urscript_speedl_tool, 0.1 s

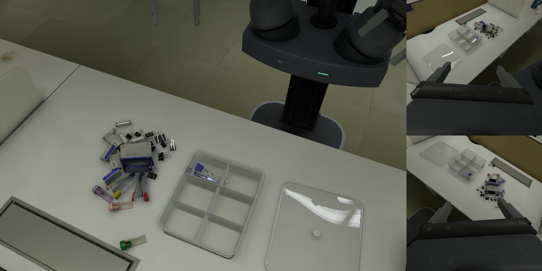R -100 592 861, 4 63 -78, -95 -22 -23, 110. L 388 536 658, -75 59 -28, -32 5 95, 110. Camera 1631, -3 80 60, 100 4 0

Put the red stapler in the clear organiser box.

speedl(in_tool([0.000, 0.000, 0.000, 0.00, 0.00, 0.00]), a=5) # right
rq_move(93) # right
speedl(in_tool([0.000, -0.001, 0.000, 0.00, 0.00, -0.01]), a=5) # left
rq_move(93) # left
